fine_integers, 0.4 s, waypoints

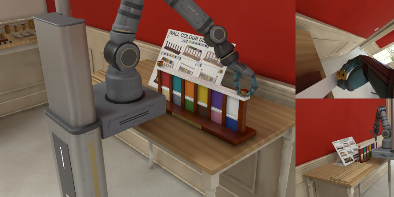R 336 -319 969, 0 1 -100, 40 -92 -1, 20, tips 10 23 104, 20 56 106, 6 55 105. Base. Camera -606 -1000 1461, 56 72 -41, 78 -63 -5
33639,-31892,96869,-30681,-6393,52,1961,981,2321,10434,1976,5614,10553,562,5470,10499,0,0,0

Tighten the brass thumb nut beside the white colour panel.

33837,-31894,96986,-31329,-2637,123,484,1405,3585,10128,1918,5074,10438,550,5028,10348,7,-7,1
